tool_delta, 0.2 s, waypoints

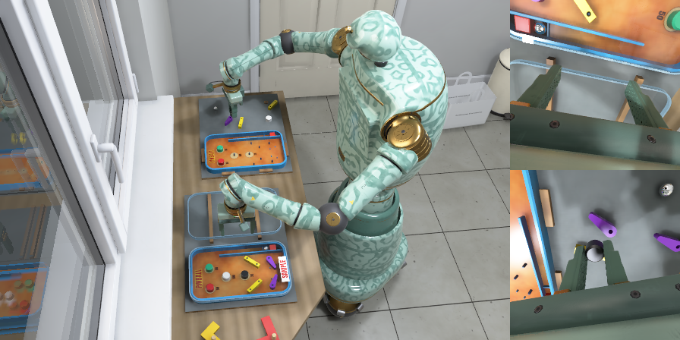R -88 1352 1503, 0 100 0, -35 0 94, 22. L -57 1335 924, 1 100 0, -100 1 -9, 84. Base. Camera 1425, 0 75 66, 100 0 0

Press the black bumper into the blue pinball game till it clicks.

R501449501500500500478 L500500501500500498500 B500500500
